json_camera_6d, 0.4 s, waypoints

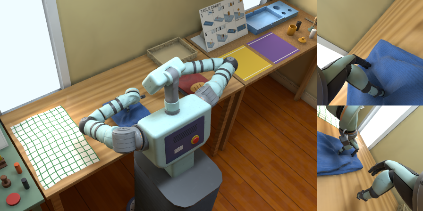R -30 -112 1972, -22 62 75, -93 -38 4, 59, tips 12 3 105, 18 75 106, 3 76 105. L -205 6 1989, -7 67 74, 66 58 -47, 70, tips 13 2 104, 17 -80 107, 3 -82 105. Base. Camera 1491, 6 -68 -73
{"right": {"position": [-0.030, -0.112, 1.972], "rotation": [-0.307, 0.687, -0.659, -0.925, -0.378, 0.037], "gripper": 0.059, "thumb": [0.012, 0.003, 0.105], "index": [0.018, 0.075, 0.106], "middle": [0.003, 0.076, 0.105]}, "left": {"position": [-0.205, 0.006, 1.989], "rotation": [0.747, -0.453, 0.486, 0.661, 0.585, -0.470], "gripper": 0.070, "thumb": [0.013, 0.002, 0.104], "index": [0.017, -0.080, 0.107], "middle": [0.003, -0.082, 0.105]}, "base": [0.000, 0.000, 0.000]}

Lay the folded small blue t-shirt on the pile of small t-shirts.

{"right": {"position": [-0.030, -0.112, 1.972], "rotation": [-0.307, 0.687, -0.659, -0.925, -0.377, 0.038], "gripper": 0.059, "thumb": [0.012, 0.003, 0.105], "index": [0.017, 0.075, 0.105], "middle": [0.003, 0.076, 0.105]}, "left": {"position": [-0.204, 0.009, 1.989], "rotation": [0.763, -0.438, 0.475, 0.642, 0.597, -0.481], "gripper": 0.070, "thumb": [0.013, 0.002, 0.105], "index": [0.017, -0.082, 0.105], "middle": [0.003, -0.081, 0.105]}, "base": [0.000, 0.000, 0.000]}
